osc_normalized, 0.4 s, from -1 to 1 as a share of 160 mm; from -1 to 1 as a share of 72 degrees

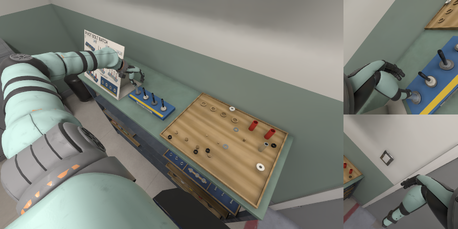R 405 -350 508, 0 0 -100, 100 0 0, 81, tips 13 -10 103, 18 89 104, 3 90 105. L 435 611 112, 0 1 -100, -100 7 0, 34, tips 13 -16 104, 20 -62 105, 6 -63 105. Base. Head 40 47. Camera 97 52 581, 45 44 -77, 64 -76 -6

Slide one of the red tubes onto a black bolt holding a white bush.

[0.000, -0.002, -0.001, 0.000, 0.000, 0.000, -1.00, 0.000, 0.000, 0.000, 0.000, 0.000, 0.000, 0.000, 0.000, 0.000, 0.148, -0.532, 0.030, 0.002, -0.004, -0.079, 0.17, 0.000, 0.000, 0.000, 0.000, 0.000, 0.000, 0.000, 0.000, 0.000, 0.000, 0.000, 0.000, 0.000, 0.000]
